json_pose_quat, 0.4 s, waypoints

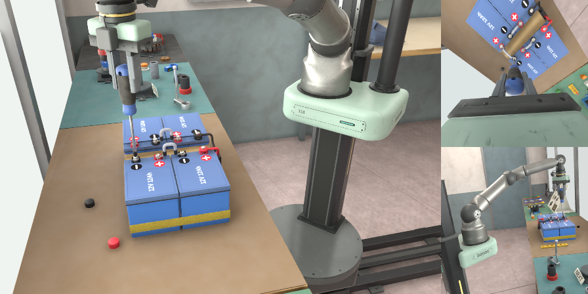R 662 -170 1047, 1 0 -100, -14 99 0, 31. Camera 1133 392 1312, -70 -51 -50, -58 81 -1
{"arm": {"position": [0.662, -0.170, 1.047], "rotation": [0.003, -0.071, 0.997, -0.002], "gripper": 0.031}}

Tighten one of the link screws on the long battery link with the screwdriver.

{"arm": {"position": [0.662, -0.169, 1.049], "rotation": [0.001, -0.078, 0.997, 0.000], "gripper": 0.001}}
